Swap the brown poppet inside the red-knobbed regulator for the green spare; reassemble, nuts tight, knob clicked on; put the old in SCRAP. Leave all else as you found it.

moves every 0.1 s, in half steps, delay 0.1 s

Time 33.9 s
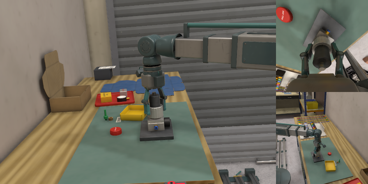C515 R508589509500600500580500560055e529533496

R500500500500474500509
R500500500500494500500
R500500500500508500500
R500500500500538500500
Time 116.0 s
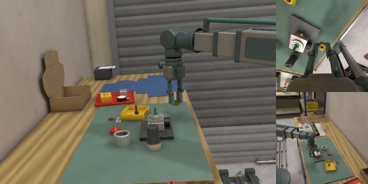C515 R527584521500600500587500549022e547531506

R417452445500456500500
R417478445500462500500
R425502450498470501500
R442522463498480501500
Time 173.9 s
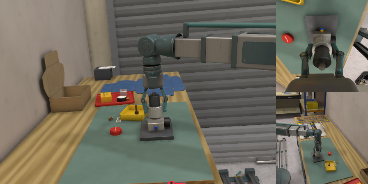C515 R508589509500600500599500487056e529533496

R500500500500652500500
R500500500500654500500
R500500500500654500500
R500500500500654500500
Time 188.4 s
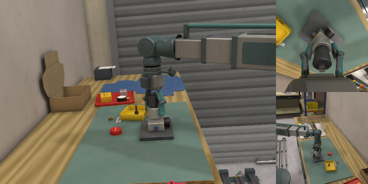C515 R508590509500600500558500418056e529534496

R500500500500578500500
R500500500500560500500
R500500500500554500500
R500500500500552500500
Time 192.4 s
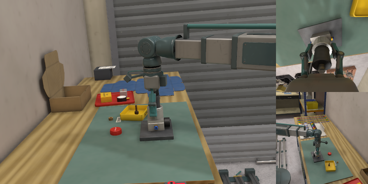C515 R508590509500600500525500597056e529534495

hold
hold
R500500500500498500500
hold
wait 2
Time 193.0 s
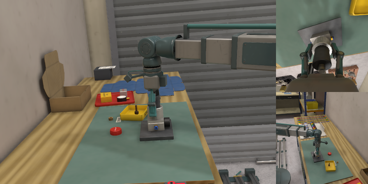C515 R508590509500600500527500596056e529534495

hold
R500500500500506500500
R500500500500512500510
R500500500500514500509
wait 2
R500498500500500500500
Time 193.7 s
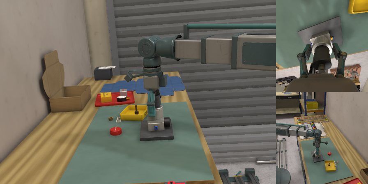C515 R508590509500600500533500594065e529534495

R500484500500492500500
R500462500500486500500
R500430500500486500500
R500404500
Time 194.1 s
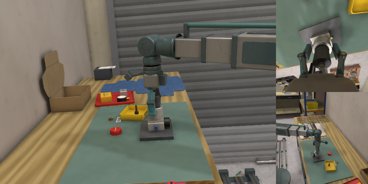C515 R508588509500600500530500595065e529532495

R496394500
R488400500500496500497
R462412502
R432426504
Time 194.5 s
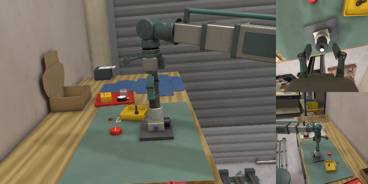C515 R507571509500600500526500597064e528517496

R403446505499498498500
R385470507499498498500
R382500506
R389530506500498500500
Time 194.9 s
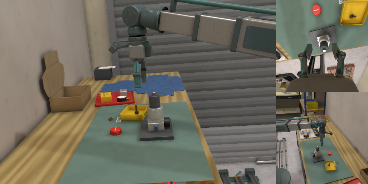C515 R495563509500600500525500597062e516511497

R403562505500496500500
R416588504
R434610503
R450626502499498503500
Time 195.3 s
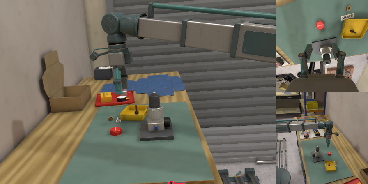C515 R477572510501600500523500597062e497521499

R465632500499498503500
R477630500
R487608501500498500500
R494582501500498500500
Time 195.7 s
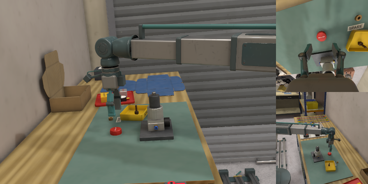C515 R471593511500600500522500598062e493538500

R498548501
hold
hold
hold
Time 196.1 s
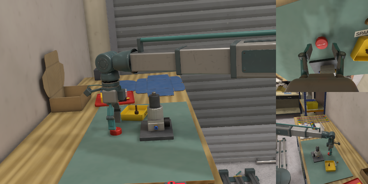C515 R471601511500600500521500598062e493543500

hold
R499512498
R499522498
R499530498
R499530498
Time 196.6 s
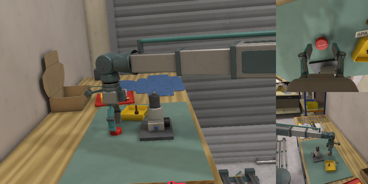C515 R471603510500600500521500598062e493546500

R500520500
hold
R500504500
R500502500501498502471
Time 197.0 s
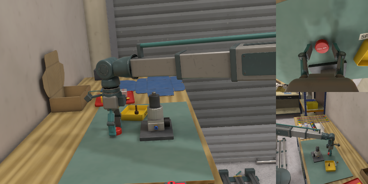C515 R470606510500600500521500598062e493548500

hold
hold
R500500500500500500500
hold
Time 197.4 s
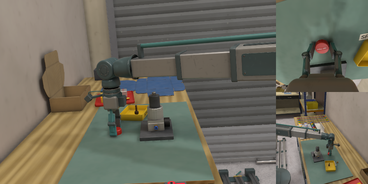C515 R471606510500600500520500598043e493548499

hold
hold
hold
R500482500
R502462499
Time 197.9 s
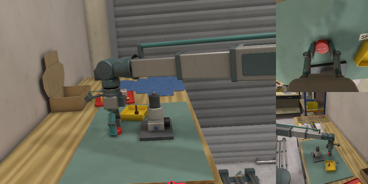C515 R471606510500600500521500598043e493548499

R504426500
R509396499
R516374500
R525366499
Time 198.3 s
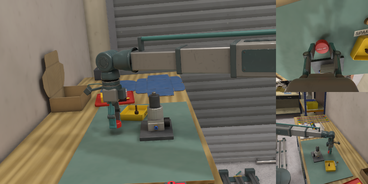C515 R471595510500600500521500598043e494536499

R538368498
R552376497
R570392495
R584408496
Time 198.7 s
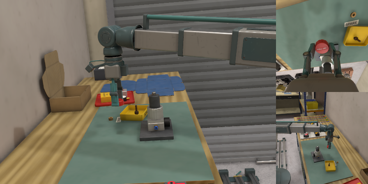C515 R476576510499600500521500598043e499522499

R600432495
R612456495
R618484494
R614510494
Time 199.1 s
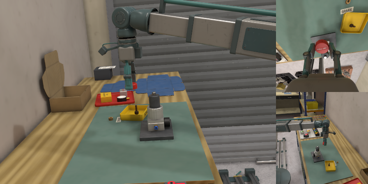C515 R493563509499600500521500598043e517511497

R591526496
R562534498
R534528498
hold
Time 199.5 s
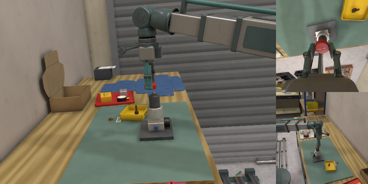C515 R506566509499600500521500598043e528514496

hold
hold
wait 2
R500504500
R500508500
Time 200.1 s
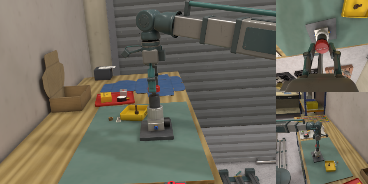C515 R508568509500600500521500598043e529516496

R500512500
R500514500
R500514500
R500514500
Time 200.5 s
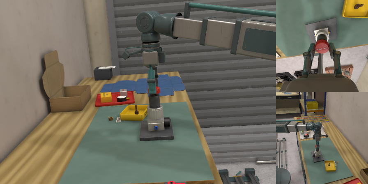C515 R508570509500600500521500598043e529518496

R500514500
R500514500
R500514500
R500516500
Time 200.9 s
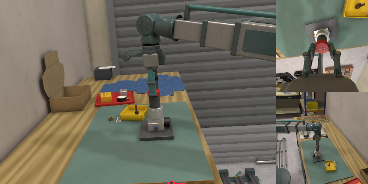C515 R508571509500600500521500598043e529519496

R500518500
hold
hold
R500508500
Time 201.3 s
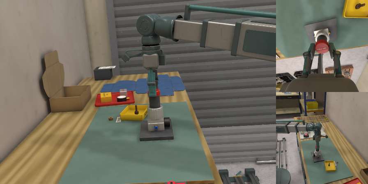C515 R508572509499600500521500598043e529519496

R500502500
R500498500
hold
R500496500
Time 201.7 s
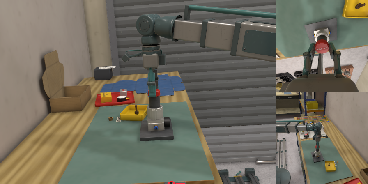C515 R508572509500600500521500598043e529519496

hold
hold
R500498500
R500502500500500500515
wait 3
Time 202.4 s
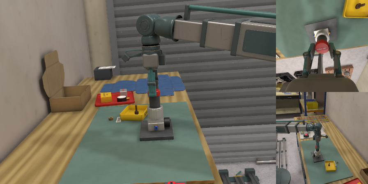C515 R508572509500600500521500598046e529519496

hold
hold
R500498500500500500512
R500484500
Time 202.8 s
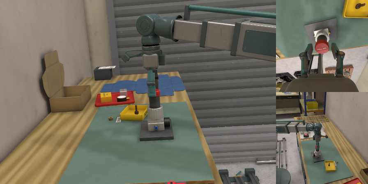C515 R508572509500600500521500598059e529519496

R500464500
R500436500
R500414500
R500414500
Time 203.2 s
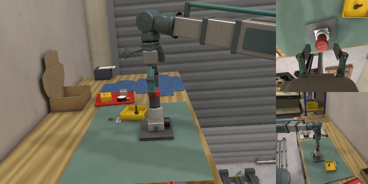C515 R508567509500600500521500598070e529515496

R500428500
R500456500
hold
R500492500
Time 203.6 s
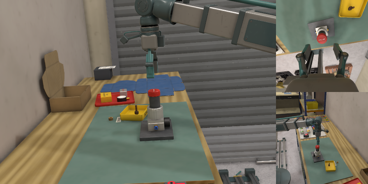C515 R508555509500600500521500598070e529504496

hold
hold
hold
hold
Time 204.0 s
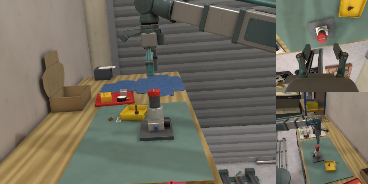C515 R508554509500600500521500598070e529504496

hold
hold
hold
hold
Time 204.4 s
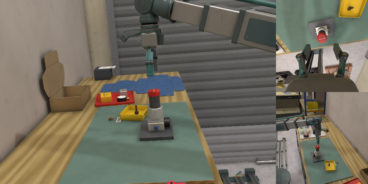C515 R508554509500600500521500598070e529504496

hold
hold
hold
hold
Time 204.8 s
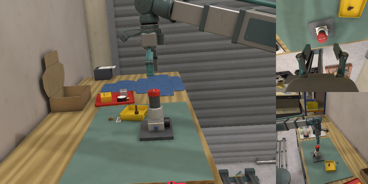C515 R508554509500600500521500598070e529504496

done
